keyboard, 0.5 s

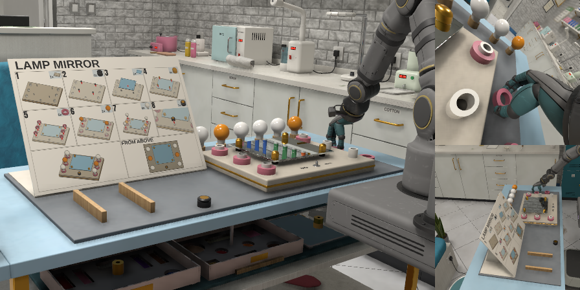R 348 368 1493, 0 100 0, -19 0 98, 34, tips 13 15 104, 20 62 105, 5 61 105. Base. Camera 1234, 1 24 97, 100 -4 0

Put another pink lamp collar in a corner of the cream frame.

> d3 r79 s35 q13 x16 thumb 0 6 -2 index 0 -4 -1 middle -1 -3 -1
